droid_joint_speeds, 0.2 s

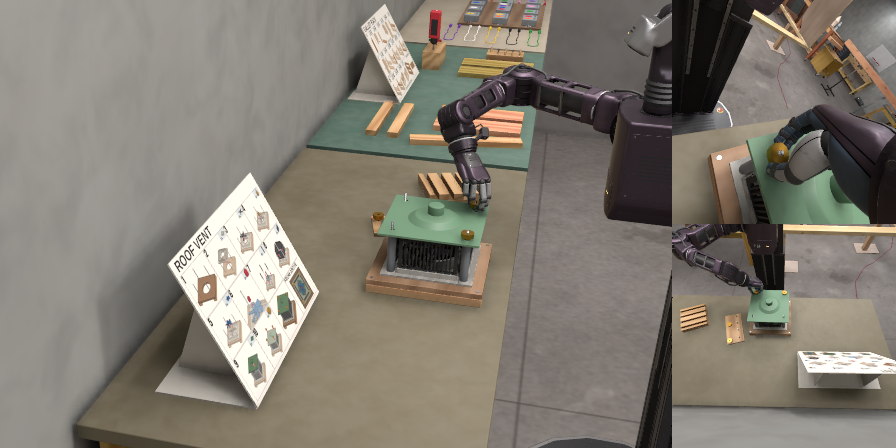R joints 93 35 -96 103 126 -69 -68, 397 -19 150, 0 0 -100, -61 79 0, 23, tips 12 20 105, 20 55 106, 5 55 105, -8 34 55, -18 33 50. Torso joints 675. Base. Camera 264 1825 951, 22 -88 -43, -97 -25 2

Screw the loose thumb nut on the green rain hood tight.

[0.02, 0.10, -0.03, 0.13, -0.07, 0.20, 0.28, 0.94, 0.012, 0.096, -0.038, -0.007, -0.048, -0.017, -0.001, -0.046, -0.021, 0.000, 0.000, -0.010, 0.002, 0.000, -0.008, 0.000, 0.000, 0.000, 0.00]
